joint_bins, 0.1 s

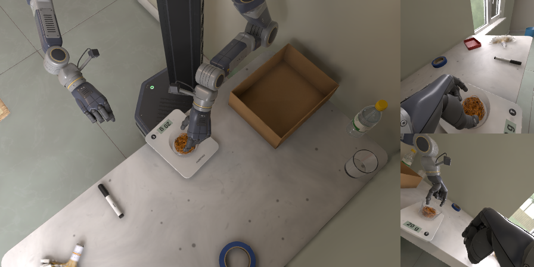R joints 102 55 -122 113 107 -26 -69, 394 -142 162, 34 41 -85, 53 66 53, 0, tips 21 44 80, 18 47 124, 6 43 74, -10 40 66, -22 39 59. L joints -62 -18 36 117 -2 -62 54, 402 90 95, 10 -38 -92, -97 -25 0, 41, tips 15 -8 124, 15 -85 125, 6 -43 74, -10 -40 66, -21 -39 59. Torso joints 597. Camera 806 195 1188, -36 -5 -93, -14 99 0

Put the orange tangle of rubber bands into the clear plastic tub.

128 128 128 128 128 128 128 0 128 128 128 128 128 128 128 128 128 128 128 128 128 128 128 131 133 135 137 135 116 118 158 128 129 128 128 128 128 128 128 128 128 128 128 128 128 128 128
